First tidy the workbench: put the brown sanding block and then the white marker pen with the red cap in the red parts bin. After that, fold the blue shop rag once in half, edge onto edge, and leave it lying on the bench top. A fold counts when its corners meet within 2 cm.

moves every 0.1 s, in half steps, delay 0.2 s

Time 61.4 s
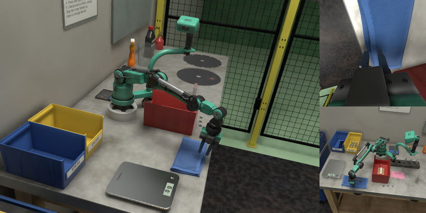C528 R561670478487599503404487526020

R497398499497500484540
R496422502496500486539
R498450501496500491500
R498476501
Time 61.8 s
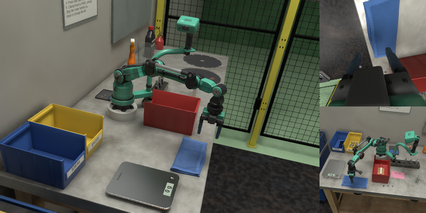C528 R561650478498600500403498526060

hold
hold
hold
hold
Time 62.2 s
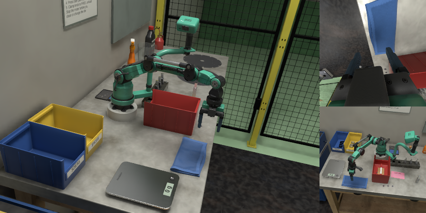C528 R561647478500600499403500526060

hold
hold
hold
hold
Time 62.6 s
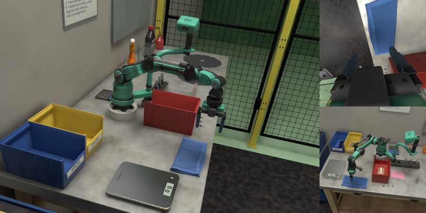C528 R561647478500600500403500526076

hold
hold
hold
hold
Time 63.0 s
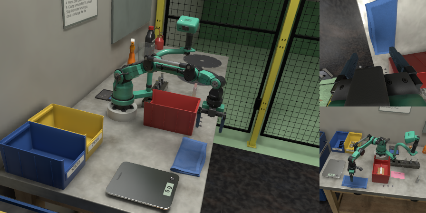C528 R561647478500600500403500526076

hold
